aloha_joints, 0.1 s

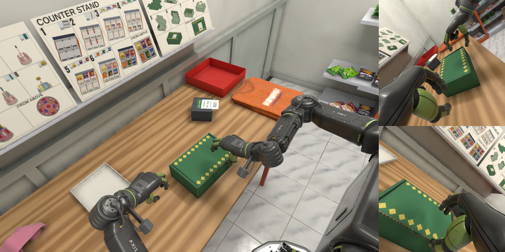R joints 75 21 -87 120 17 -100 91, 486 -13 133, 37 -2 -93, 93 -2 37, 61, tips 15 8 124, 23 86 125, 6 83 125, -10 40 66, -21 39 59. L joints 53 45 -29 73 -73 85 118, 537 255 156, 8 -34 -94, -20 92 -34, 26, tips 15 -26 124, 24 -67 126, 6 -67 125, -10 -41 65, -22 -39 59. Torso joints 378. Base. Camera 182 427 816, 53 -49 -70, -72 -69 -6
[0.928, 0.791, -0.506, 1.279, -1.281, 1.491, 2.058, 0.27, 0.015, -0.026, 0.124, 0.024, -0.067, 0.126, 0.006, -0.067, 0.125, -0.010, -0.041, 0.065, -0.022, -0.039, 0.059, 1.310, 0.373, -1.527, 2.089, 0.299, -1.746, 1.584, 0.64, 0.015, 0.008, 0.124, 0.023, 0.086, 0.125, 0.006, 0.083, 0.125, -0.010, 0.040, 0.066, -0.021, 0.039, 0.059, 0.378, 0.000, 0.000, 0.000]

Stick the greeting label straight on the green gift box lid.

[0.930, 0.791, -0.506, 1.276, -1.281, 1.492, 2.057, 0.27, 0.015, -0.026, 0.124, 0.024, -0.067, 0.126, 0.006, -0.067, 0.125, -0.010, -0.041, 0.066, -0.021, -0.039, 0.058, 1.331, 0.383, -1.544, 2.103, 0.282, -1.746, 1.595, 0.65, 0.015, 0.008, 0.124, 0.023, 0.086, 0.125, 0.006, 0.085, 0.125, -0.010, 0.040, 0.066, -0.022, 0.039, 0.059, 0.378, 0.000, 0.000, 0.000]
